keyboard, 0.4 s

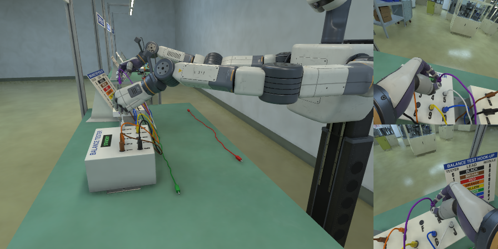R -330 169 1192, -28 74 -62, -90 3 44, 0, tips 15 37 124, 16 58 125, 7 45 63, -10 43 56, -22 41 51. L -228 212 793, -43 69 59, 79 -3 62, 0, tips 15 -36 124, 17 -58 126, 7 -45 63, -10 -43 56, -22 -41 51. Camera 421, 0 33 95, 100 0 0

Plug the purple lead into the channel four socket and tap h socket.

R> a1 f38 thumb -1 -9 4 index -2 9 3 middle 0 -1 1 little 1 0 0 L> a1 f38 w1 thumb -1 9 3 index -2 -8 2
